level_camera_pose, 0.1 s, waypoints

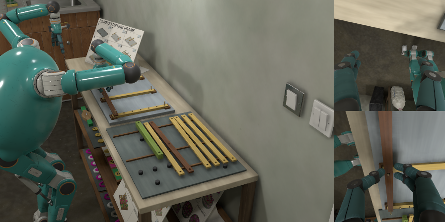R -328 880 1832, 5 100 0, 92 -5 38, 19, tips 0 -18 144, 12 19 146, -12 18 146. L -631 767 2163, 0 100 0, 51 0 -86, 126, tips 0 75 145, 12 -74 147, -12 -74 147. Base. Camera 958, 0 48 88, 100 0 0
R418720708505600500592495538019t500500500i500500500m500500500 L342692791500600500551500414126t500500500i500500500m500500500 B500500500

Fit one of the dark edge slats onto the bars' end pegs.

R425717699505600499592495538020t500499500m500501500
